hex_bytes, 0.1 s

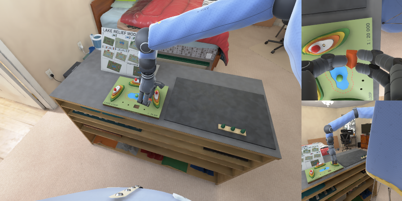R -14 632 511, 0 100 0, -46 0 -89, 16, tips 0 -20 159, 15 19 160, -15 19 160. Base. Camera 718, 0 78 62, 100 0 0

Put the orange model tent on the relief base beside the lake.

70E86C88480880277CFCE800800800800800800800800800800800800
